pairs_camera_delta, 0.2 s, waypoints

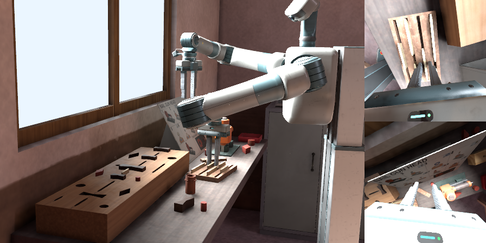R 30 -124 2149, -2 99 17, 74 -10 67, 47. L 130 173 1919, -2 98 17, -90 -9 43, 21. Base. Camera 528, 2 -99 -17

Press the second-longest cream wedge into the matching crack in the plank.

R: position x=+0 y=+0 z=+0 | L: position x=+0 y=+0 z=+0 grip=-21 | base forward=+0 left=+0 turn_left=+0.0
